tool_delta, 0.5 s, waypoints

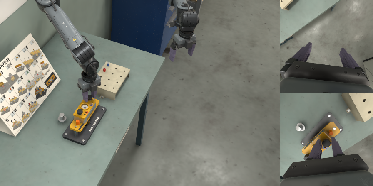R -126 1319 1238, 0 100 0, 81 0 59, 34. L 298 1168 1405, 0 100 0, 88 0 47, 94. Base. Camera 1461, 6 72 70, 100 -8 0

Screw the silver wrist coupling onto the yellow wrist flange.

R504488477500500483504 L500500500 B500500500
